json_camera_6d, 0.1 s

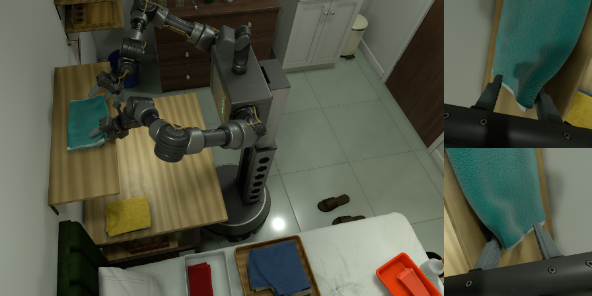R -556 -223 1565, -73 61 31, -58 -32 -75, 50. L -505 -48 1447, -81 35 47, 58 32 75, 50. Base. Camera 2429, 5 -56 -82
{"right": {"position": [-0.556, -0.223, 1.565], "rotation": [0.352, 0.727, -0.590, -0.583, -0.322, -0.746], "gripper": 0.050}, "left": {"position": [-0.505, -0.048, 1.447], "rotation": [-0.109, -0.879, 0.464, 0.579, 0.323, 0.748], "gripper": 0.050}, "base": [0.000, 0.000, 0.000]}

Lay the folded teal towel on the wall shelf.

{"right": {"position": [-0.544, -0.226, 1.566], "rotation": [0.351, 0.727, -0.591, -0.582, -0.325, -0.745], "gripper": 0.050}, "left": {"position": [-0.493, -0.051, 1.447], "rotation": [-0.108, -0.879, 0.465, 0.577, 0.325, 0.750], "gripper": 0.050}, "base": [0.000, 0.000, 0.000]}
